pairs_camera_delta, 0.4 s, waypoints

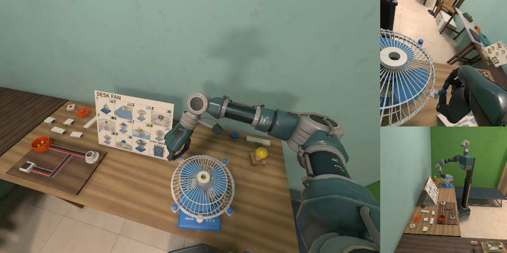R -41 111 589, -1 65 76, -76 49 -43, 3, tips 17 34 106, 19 60 107, 7 45 63, -10 43 56, -22 42 51. Base. Camera 723, 0 -66 -75

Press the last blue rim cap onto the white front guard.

position x=+2 y=+3 z=+3 rotation rx=-0.1 ry=-0.4 rz=+0.3 grip=-3 thumb thumb_x=+1 thumb_y=+10 thumb_z=-4 index index_x=+1 index_y=-10 index_z=-5 middle middle_x=+0 middle_y=+0 middle_z=+0 ring ring_x=+0 ring_y=+0 ring_z=+0 little little_x=+0 little_y=+0 little_z=+0 | base forward=+0 left=+0 turn_left=+0.0
